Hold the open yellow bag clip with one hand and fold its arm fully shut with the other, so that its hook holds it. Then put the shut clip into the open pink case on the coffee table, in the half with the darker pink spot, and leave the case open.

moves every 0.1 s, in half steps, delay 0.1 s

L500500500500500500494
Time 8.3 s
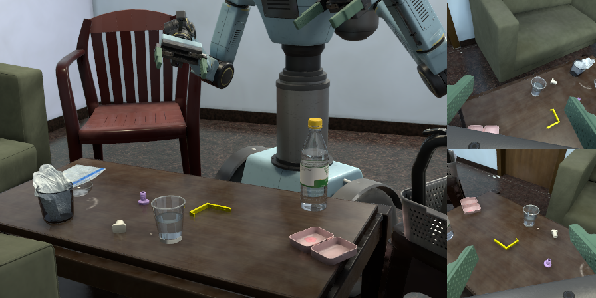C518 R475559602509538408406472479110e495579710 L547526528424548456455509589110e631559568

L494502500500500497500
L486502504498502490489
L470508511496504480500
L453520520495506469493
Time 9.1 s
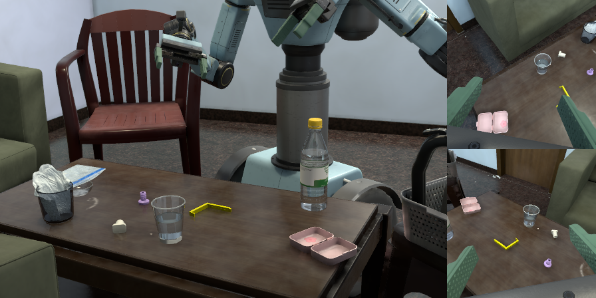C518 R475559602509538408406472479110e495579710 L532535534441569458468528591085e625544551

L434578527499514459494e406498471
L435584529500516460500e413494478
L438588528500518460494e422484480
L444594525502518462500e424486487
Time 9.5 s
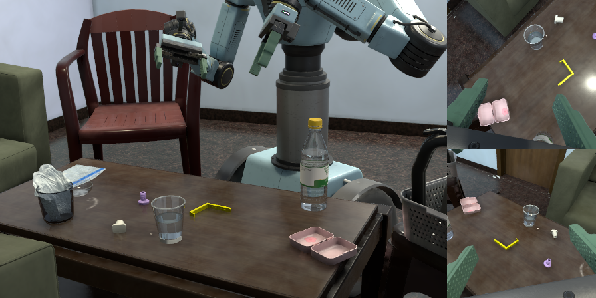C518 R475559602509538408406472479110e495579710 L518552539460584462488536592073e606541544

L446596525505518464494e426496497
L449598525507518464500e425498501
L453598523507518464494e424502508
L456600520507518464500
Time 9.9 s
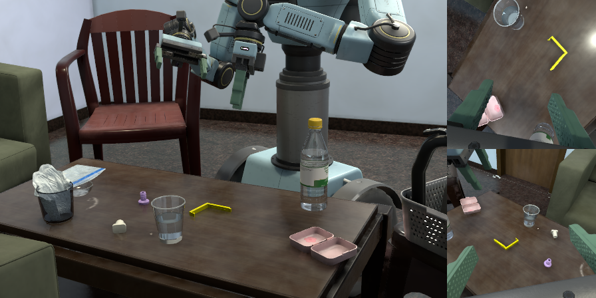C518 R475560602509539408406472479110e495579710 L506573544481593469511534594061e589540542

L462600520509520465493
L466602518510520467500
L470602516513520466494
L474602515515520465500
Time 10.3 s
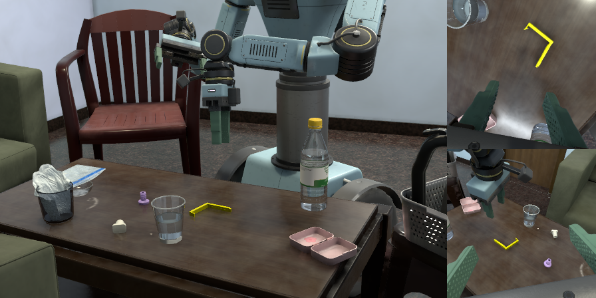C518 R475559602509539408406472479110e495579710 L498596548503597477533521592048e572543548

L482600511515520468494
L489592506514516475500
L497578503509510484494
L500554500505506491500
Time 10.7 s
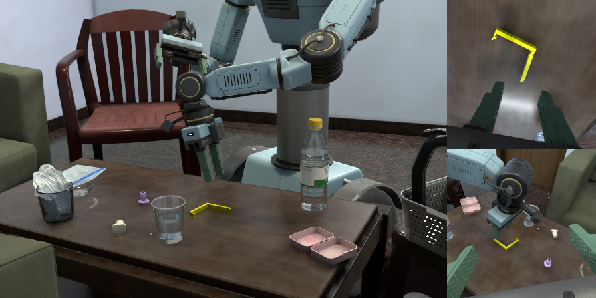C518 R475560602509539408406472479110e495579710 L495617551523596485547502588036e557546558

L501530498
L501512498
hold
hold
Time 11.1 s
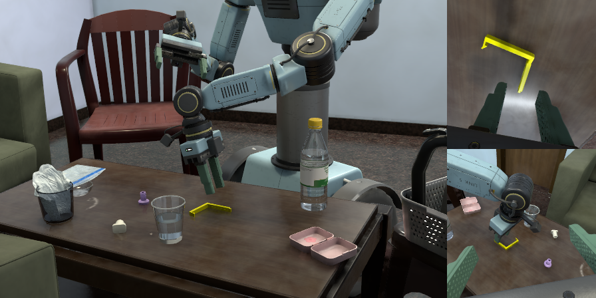C518 R475559602509538408406472479110e495579710 L495622551525596486549500587036e553547562

L502510501
L502520501
L504530501
L506536500501500498496
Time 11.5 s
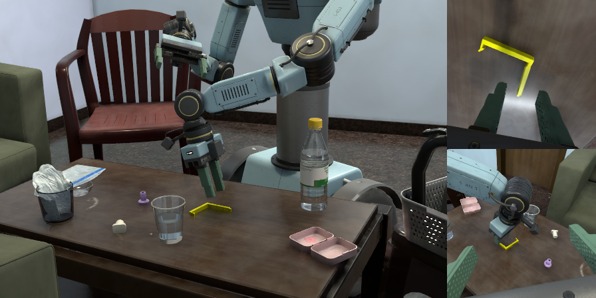C518 R475559602509538408406472479110e495579710 L495625551524596486549500587036e553548563

L504536501
L502530501500500500497
L504520498
L501512498
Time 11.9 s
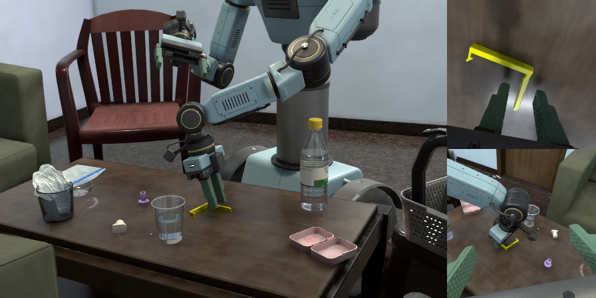C518 R475559602509538408406472479110e495579710 L496633551525596487549499587030e551550567

L500506500
hold
hold
L500500500500500500470
hold
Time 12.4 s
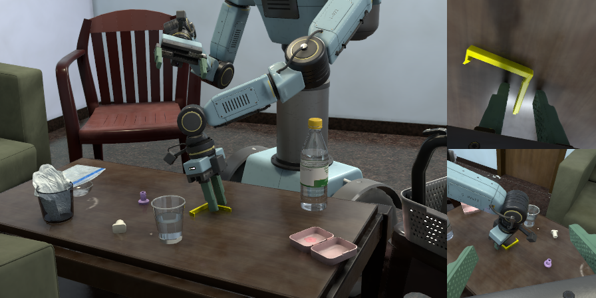C518 R475559602509538408406472479110e495579710 L496634551525596487549499587030e550550567

hold
hold
hold
hold
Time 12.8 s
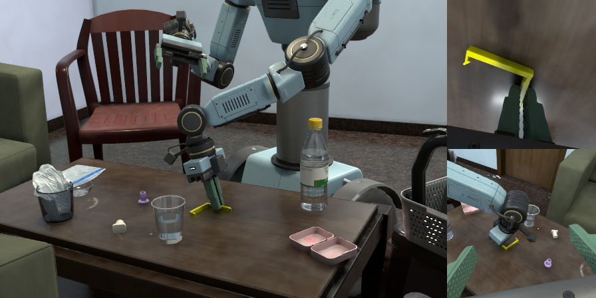C518 R475559602509538408406472479110e495579710 L496634551525596487549499587006e550550567

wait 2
R502504491502498494491 L501488498
R504510480503498487481 L501472498
R506520463508496475500 L500450500499500504500
R509528447513494466490 L500428503498498509500e543492460
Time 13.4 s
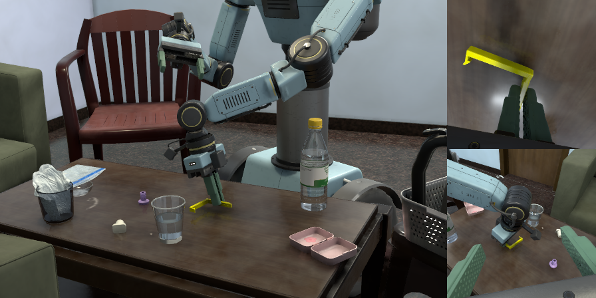C518 R476561599513540409405479477091e494579708 L496629551524596486549500587006e552550565

R515534434518494458500 L503414503498496517500
R519540429524494452491 L505406504498494527500
R521540430528494450500 L509406508498492536500
R525540434530494450490e494476415 L514414512498490538500
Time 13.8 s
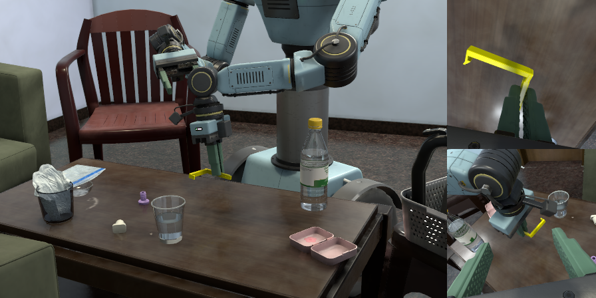C518 R479569584532546417405515472072e492577693 L497610552508598485545510589006e564547555

R530540438533494449500e498472416 L519426514499490541500
R531538442536494452491e496468419 L522440517499490544500
R535538448539496455500 L527460518500490543500
R538538451540496458490 L525480517503492537500
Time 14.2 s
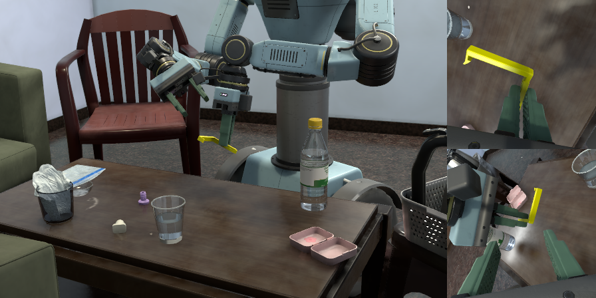C518 R486578571554549432420556477053e490570674 L501595555478596483533524591006e584546547

R540536458537496463500 L519492514503494527500
R537532463532498472491 L512500508501496517500
R529526472520500483500 L506502502
R521518481508500494500
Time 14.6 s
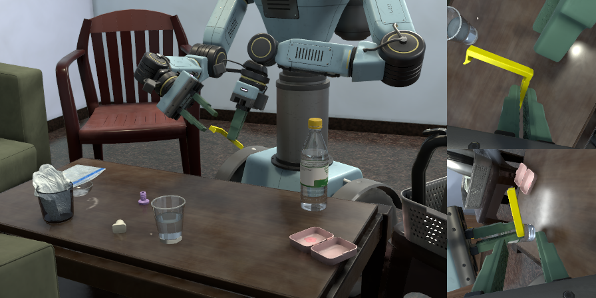C518 R495585562568550446438578492034e489561660 L505593557462591483525528593006e598547546

R509510492
hold
hold
hold
R503500497
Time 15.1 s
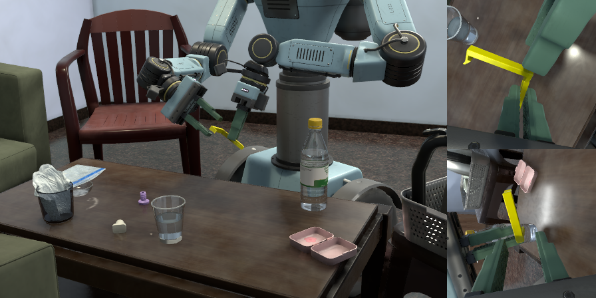C518 R497587561569550447439579494034e490560657 L505593557462591483525528593006e598547546

R505502494500498500497
R509502492500496497500
R511504491500496497500
R512504489498496499500
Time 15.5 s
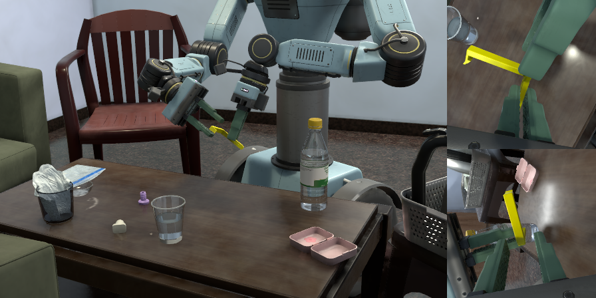C518 R498587559571549449440579493031e490558655 L505593557462591483525528593006e598547546

R512504489498496499500
R508504494
R504502495
hold
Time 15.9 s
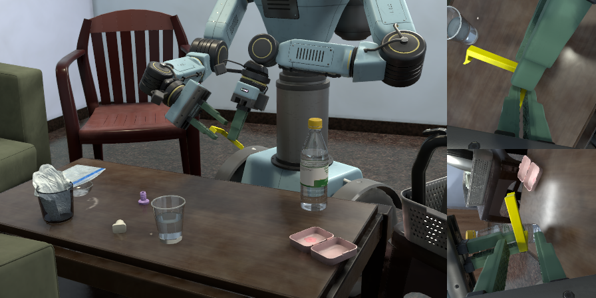C518 R500588558572548450440580491031e491556654 L505593557462591483525528593006e598547546

hold
R500500500500500500469
hold
hold
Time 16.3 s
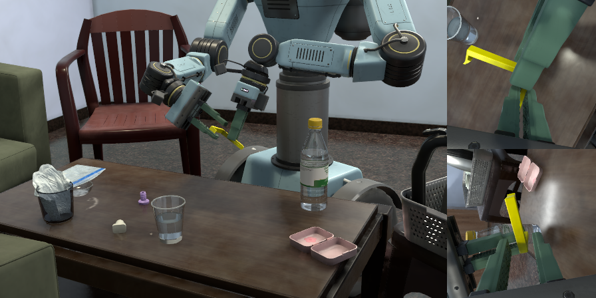C518 R500588557572548450440580491013e491556653 L505593557462591483525528593006e598547546

hold
hold
hold
L498500499500500500540
L498498496500500500540
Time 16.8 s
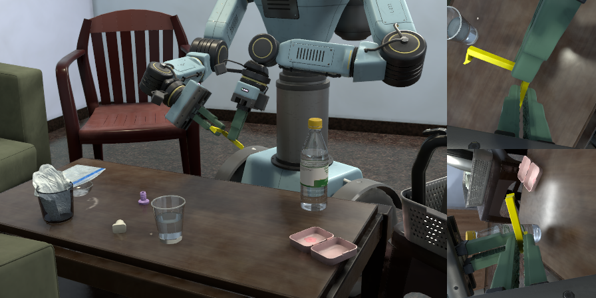C518 R500588557572548450440580491007e491556653 L505593557462591483525528593006e598547546

L498496487500500500540
L496496480502500501540
L496496478502500501535
L497496476
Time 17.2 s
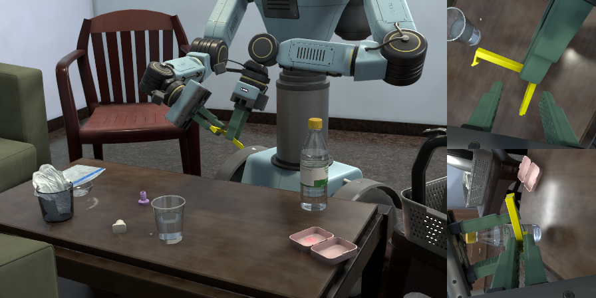C518 R500588557572548450440580491007e491556653 L505593555462591483525527593052e598546546

L495494475496506502500
L494494476490514502500
L494494482483528504500
L492496485478540507500
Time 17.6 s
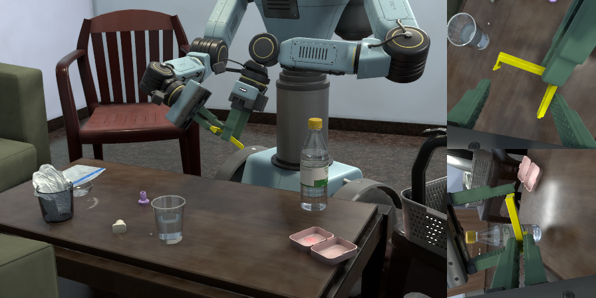C518 R501588557572548450440580491007e491556653 L504592550460590483529530591072e599544545

L489494488478548510500
L487492491480550511500
L485490495480552511500
L483488498482554511500
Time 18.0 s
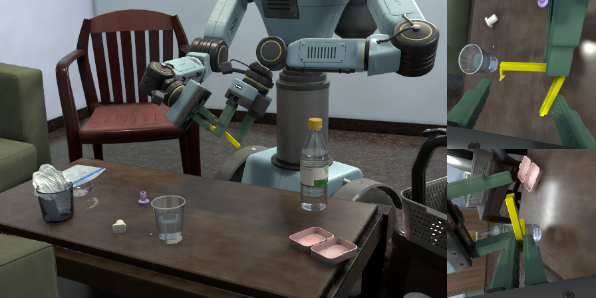C518 R500588557572548450440580491007e491556653 L501590547448584484554546570072e604540543

L482486500485556508500
L482486503486558507497
L483484507488558505500
L485486511487558502490
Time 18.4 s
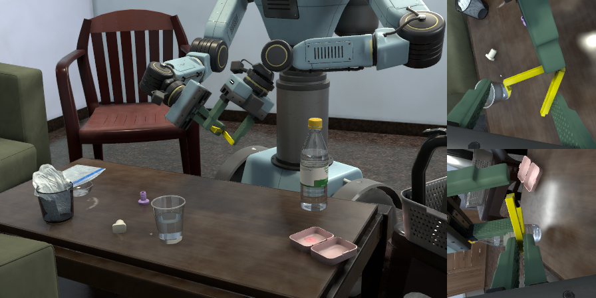C518 R500588557572548450440580491007e491556653 L497587547438579502575558532069e605534540

L491492513487556499500
L499498513486556498490
L505502510483554496500
L505502507481552494490
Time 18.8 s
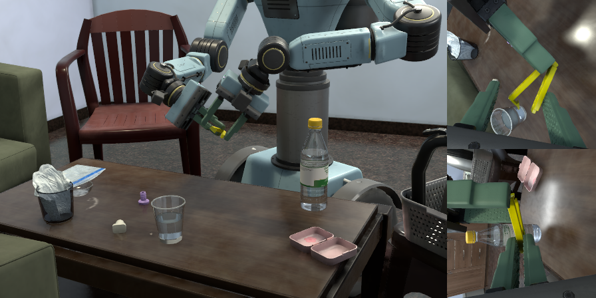C518 R500588557572548450440580491007e491556653 L496586549442579518580559498050e602532539

L506504505478550492500
L506504502477546490496
L504502501480536493500
L501502498486522498500
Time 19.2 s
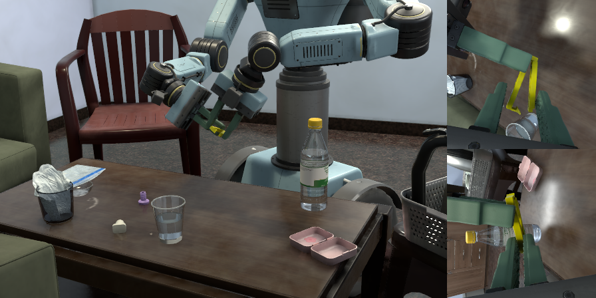C518 R500588557572548450440580491007e491556653 L497587550454586524575552459036e596530538

L501502498493510499500
hold
hold
L499498504498498499494
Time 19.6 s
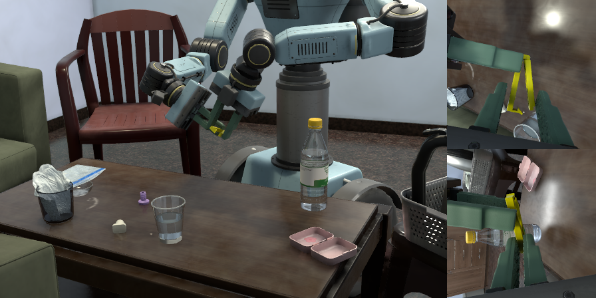C518 R500588557572548450440580491007e491556653 L497587550458588523571548448036e595530538

L498498506497498495486
L496498505
L497498503
L497498503
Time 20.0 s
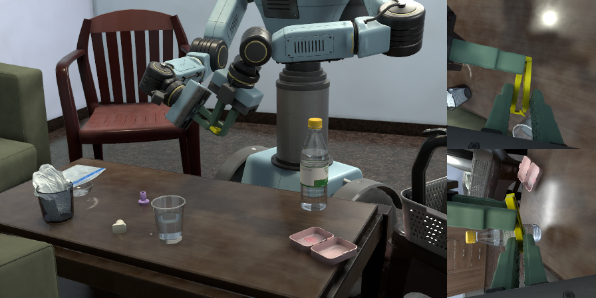C518 R500588557572548450440580491007e491556653 L497586551460589522573545448022e593529538

L497498503
L499498502500500500478
hold
hold
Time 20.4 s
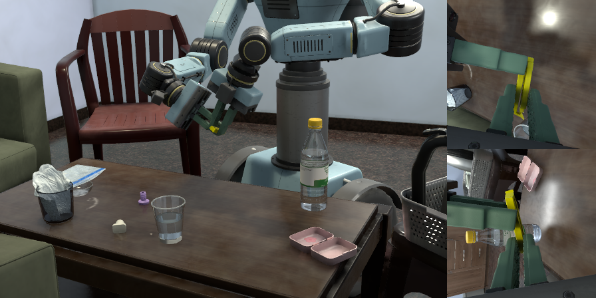C518 R501588557572548450440580491007e491556653 L496586551460589522572545448013e593529538

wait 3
R500500500500500500519
hold
L500500500
hold
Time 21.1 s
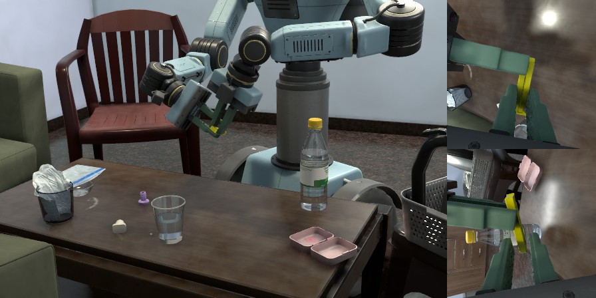C518 R501588557572548450440580491026e491556653 L497586551460589522573545448013e593529538

R493496505
R481488513
R461472527500500500524 L504500495
R442452542 L513500488500496500500
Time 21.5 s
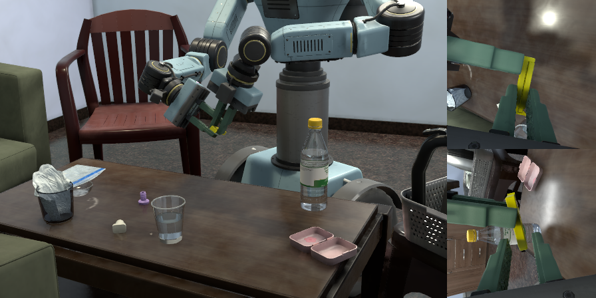C518 R499587559572548450440580491026e490556654 L497586551460589522573545448013e593529538

R434440549500500500540 L532502472504488498500
R437438546500500500540 L552504455508476494500
R451448535500500500540 L568506443512458489500
R469464523500500500540 L575510435515442486500
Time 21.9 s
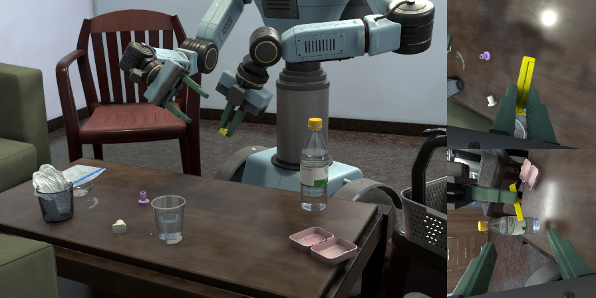C518 R484574569571548449440579491076e480557662 L505587544460590519580544460013e603527537

R484482512500498497526 L575516432517430486500
R493494505 L572520435519424487500
R500498500500500500500 L568524440520422489500
L564528442519420490500
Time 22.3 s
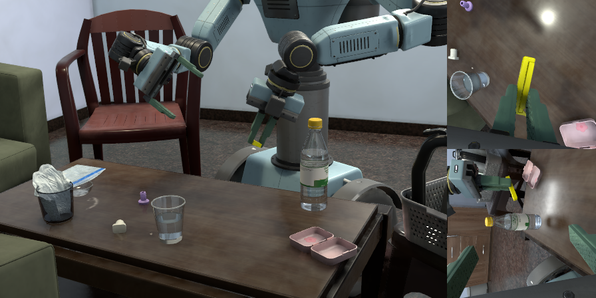C518 R480570571572548450441580491110e478556662 L519590531461592512592538506013e613524538

L560532446519420490500
L555534449519418493500
L549538453520416496500
L545542457518414497500
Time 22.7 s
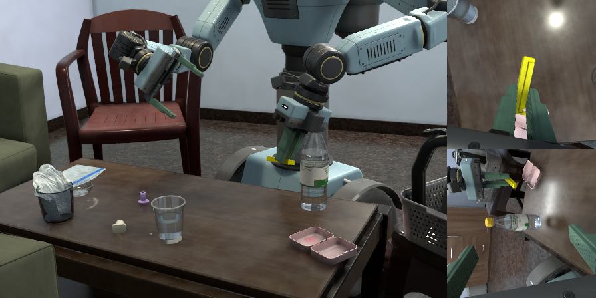C518 R481570571572548450441580491110e479556662 L533596519464593502573527563013e621523540

L540544463517414499500
L536546468516414503500e507504504
L531548471516412506500
L524548476516412506500
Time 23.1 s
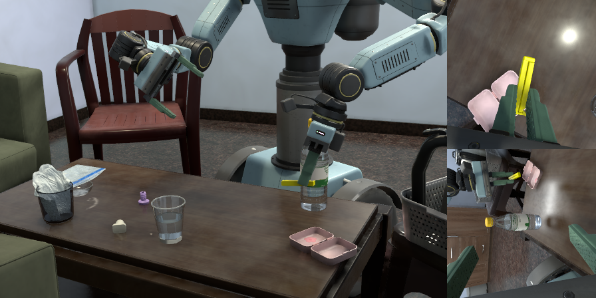C518 R481570571572548450441580491110e479556662 L543608510467594490510514599013e624524541

L517548483515418507500
L512548486512426508500
L508542491509444508500
L504534495506466505500
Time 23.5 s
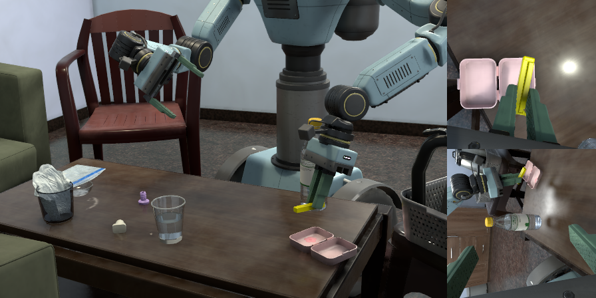C518 R481570571572548450441580491110e479556662 L546617507470594482458504591013e622528542

L503522497503482503500
hold
hold
hold
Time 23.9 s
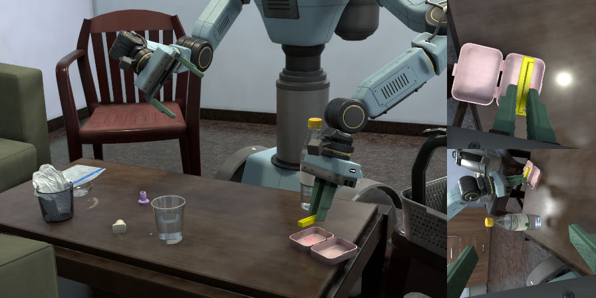C518 R481570571572548450441580491110e479556662 L547622506471594480443500582013e621532543

L500506500499500502500
L500514500
L500524503
L502530501
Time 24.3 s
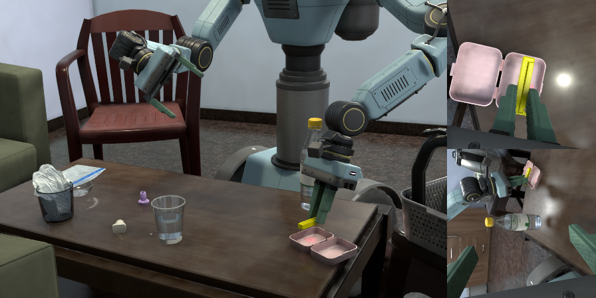C518 R481570571572548450441580491110e479556662 L547624506471593479443501582013e621532543

L500532500
L500530500
L500526500
L500522500
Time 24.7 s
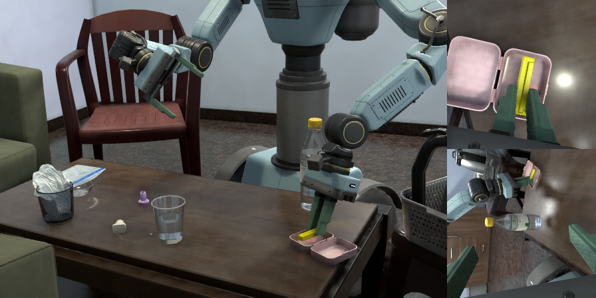C518 R481570571572548450441580491110e479556662 L547631506471593479443501582013e619536544

L500514500
L499508502
hold
hold
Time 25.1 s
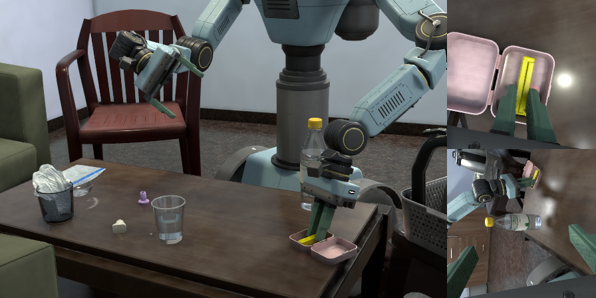C518 R481570571572548450441580491110e479556662 L547633506471593479443501582013e617538545

hold
L500500500502500501510
L501500498502500501507
hold
L500500500
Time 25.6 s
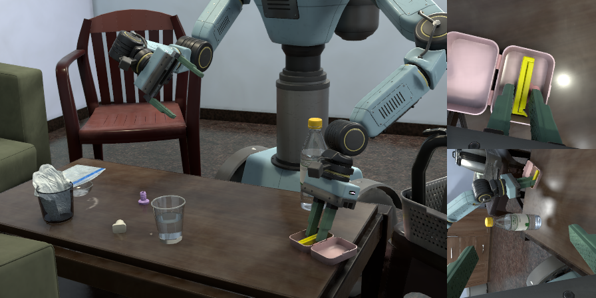C518 R481570571572548450441580491110e479556662 L547633506470593480443500582020e617538545

L499492502
L500480503
L504460501
L506438502
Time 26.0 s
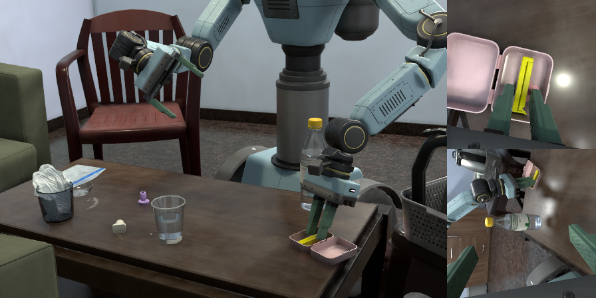C518 R481570571572548450441580491110e479556662 L547631506470593480443500582020e618537544

L508426507
L511424509
L513426509500500500540
L515428510500500500540
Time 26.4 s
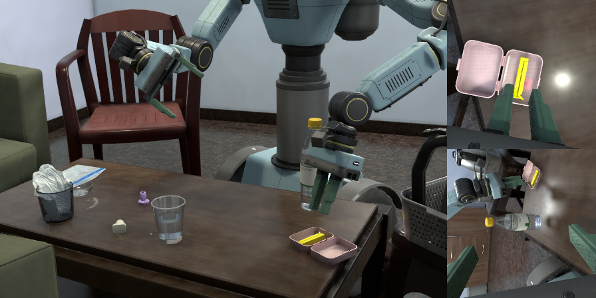C518 R481570571572548450441580491110e479556662 L549617507470593479443500582020e625528543

L512442510500500500540
L508460507500500500540
L505478504500500500540
L502492501500500500537
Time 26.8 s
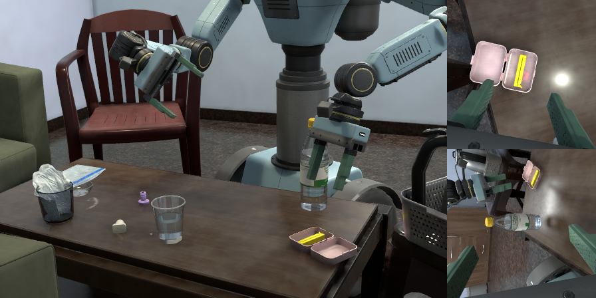C518 R481570571572548450441580491110e479556662 L551604509470593479443500582073e631520544

hold
L500502500
hold
hold
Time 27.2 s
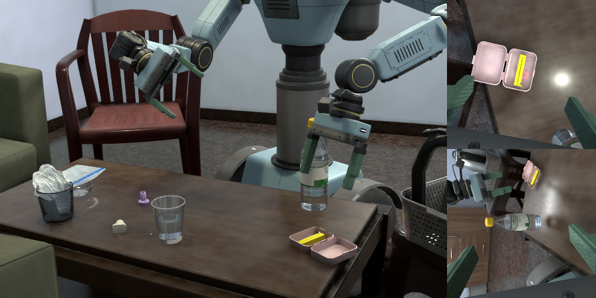C518 R481570571572548450441580491110e479556662 L551603509470593479443500582110e632519544

hold
hold
hold
hold
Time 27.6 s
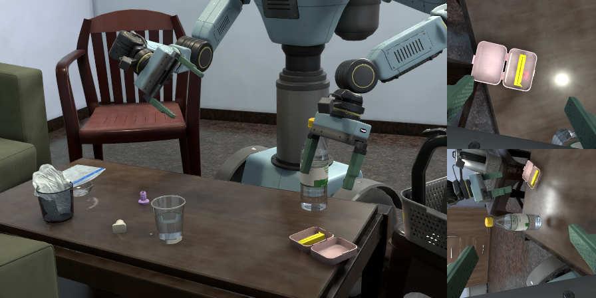C518 R481570571572548450441580491110e479556662 L551603509470593479443500582110e632519544

hold
hold
hold
hold
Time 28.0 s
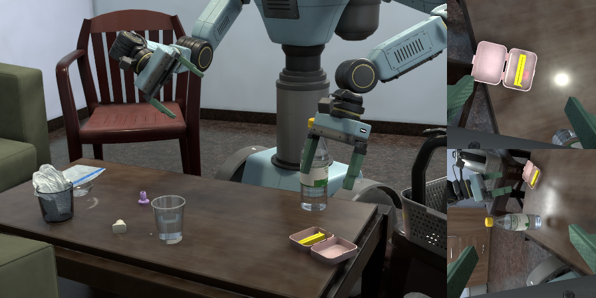C518 R481570571572548450441580491110e479556662 L551603509470593479443500582110e632519544

done
